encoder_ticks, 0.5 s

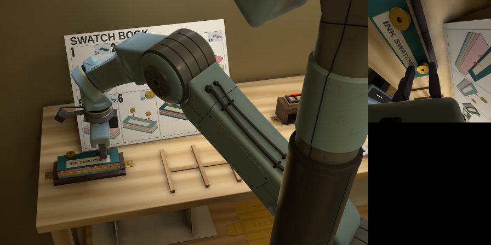R joints -41 51 -10 76 -7 64 104, 571 356 56, 1 0 -100, 100 -6 0, 30. Torso joints 425. Base. Camera -272 338 763, 77 -17 -62, -22 -98 0
1586,2624,1929,2908,1966,2772,3235,30,425,0,0,2048

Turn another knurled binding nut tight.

1663,2628,2093,2892,1809,2777,2672,30,425,0,0,2048
